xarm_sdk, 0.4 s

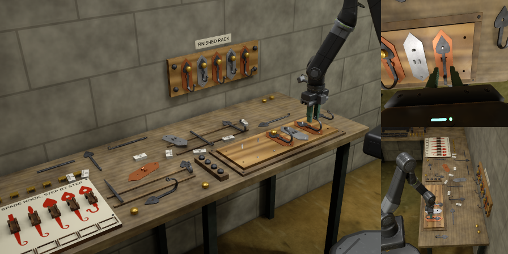R 404 93 874, 1 0 -100, -16 -99 0, 28. Base. Camera -402 1426 1572, 69 -58 -43, -66 -75 -5
arm.set_servo_cartesian([404.2, 92.5, 873.8, -179.9, -0.4, -9.3])
arm.set_gripper_position(213)
base.move(0.0, 0.0, 0.0)

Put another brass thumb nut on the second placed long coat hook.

arm.set_servo_cartesian([477.2, 50.8, 915.4, -179.9, -0.5, -24.4])
arm.set_gripper_position(321)
